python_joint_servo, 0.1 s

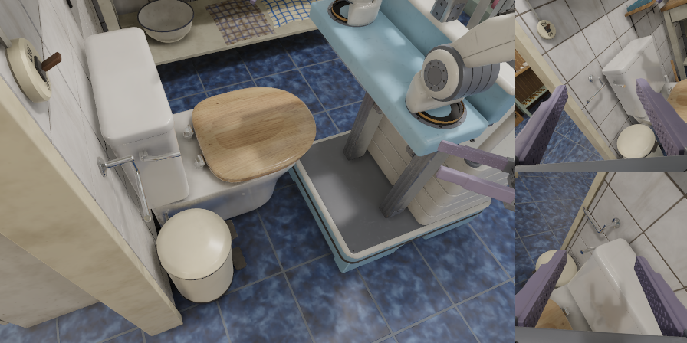R joints 33 -14 145 78 56 31, 616 -170 1062, 70 51 -50, 70 -59 39, 80. L joints 87 27 123 48 106 0, 461 364 1043, 68 -73 -7, -70 -61 -37, 80. Torso joints 622. Camera 858 543 1479, -22 -50 -84, -93 36 3
right.servo_j([0.582, -0.245, 2.538, 1.366, 0.973, 0.540])
right.gripper.move(0.080)
left.servo_j([1.527, 0.479, 2.151, 0.835, 1.857, -0.007])
left.gripper.move(0.080)
torso.move(0.622)

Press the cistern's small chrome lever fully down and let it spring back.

right.servo_j([0.581, -0.244, 2.538, 1.367, 0.973, 0.539])
left.servo_j([1.519, 0.477, 2.156, 0.838, 1.845, -0.003])
